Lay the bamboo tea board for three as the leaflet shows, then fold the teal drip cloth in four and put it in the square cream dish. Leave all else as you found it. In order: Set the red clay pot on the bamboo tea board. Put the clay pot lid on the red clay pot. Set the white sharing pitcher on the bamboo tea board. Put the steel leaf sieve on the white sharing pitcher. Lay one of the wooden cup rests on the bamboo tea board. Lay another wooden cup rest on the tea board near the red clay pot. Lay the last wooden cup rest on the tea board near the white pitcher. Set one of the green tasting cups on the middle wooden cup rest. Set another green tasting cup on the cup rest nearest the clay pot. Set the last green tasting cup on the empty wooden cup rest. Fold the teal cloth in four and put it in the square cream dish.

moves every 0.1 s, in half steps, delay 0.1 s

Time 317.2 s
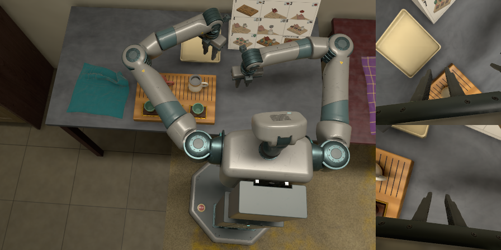C572 R558843417500600506600500505036e643777419 L519831448500600500576500435036e444779412

R537506558498548500500e530502494
R533504558498550500500
R533504560496550502500
R530504562496550502500
R530506564496548502500
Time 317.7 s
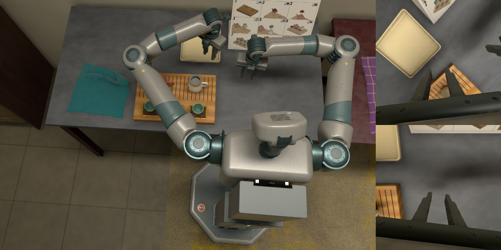C572 R565844429501600503596500471036e649778418 L519831448500600500576500435036e444779412

R528506566498548502500
R526506564498546502500
R523504557498542502500
R519502545500534502500
R514500533500526502500
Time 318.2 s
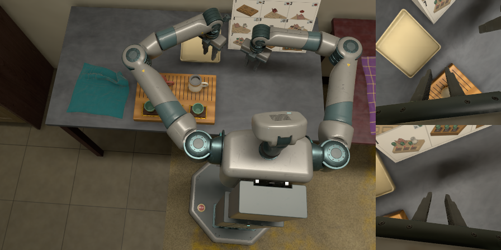C572 R570846441501600500583500444036e651779417 L519831448500600500576500435036e444779412

R509500519
hold
R502498502
hold
hold
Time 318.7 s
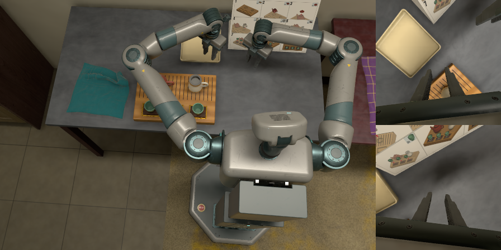C572 R571846445500600500576500435036e651780417 L519831448500600500576500435036e444779412

hold
B501502502
B502509507
B504519514
B507529522
B509538529
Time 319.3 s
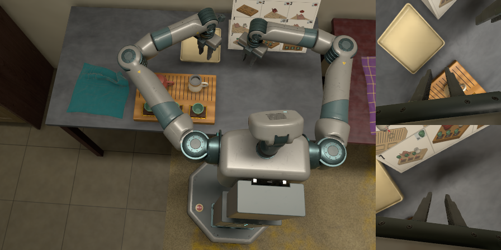C572 R563846447499600500578501437036e645780420 L511831448499600500578501437036e438779411

B510546536
B511553541
B513559546
B513564549
B513567552
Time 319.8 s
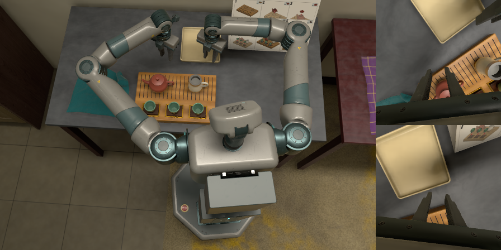C572 R508846453500600500587500451036e591780441 L456831445500600500587500451036e389779396

B514568553
B514568553
B513566552
B513563549
B512559546
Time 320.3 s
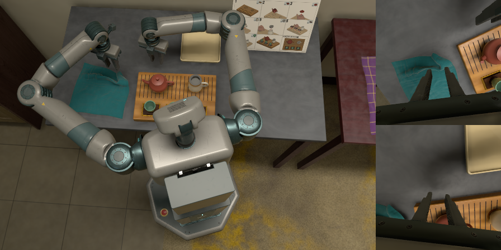C572 R444846448500600500595500469036e529780452 L394831431500600500595500469036e338779369

B511553541
B510545536
B509537529
B507528522
B504518514
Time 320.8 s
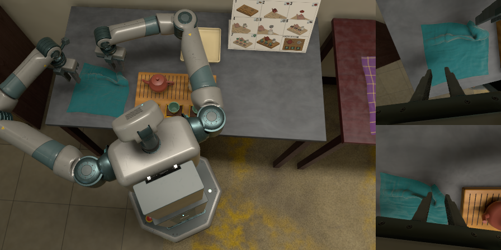C572 R404846439500600500598500481036e488780453 L357831415500600500598500481036e309779348

B502508507
hold
hold
hold
hold
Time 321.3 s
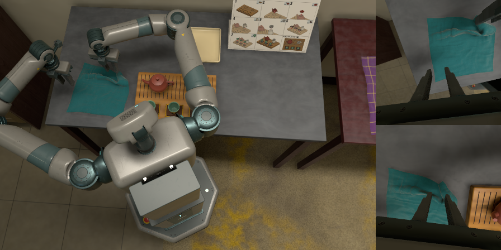C572 R401846438500600500598500482036e484780453 L355831414500600500598500482036e307779345

hold
hold
hold
L508510481
R502500501 L514524461
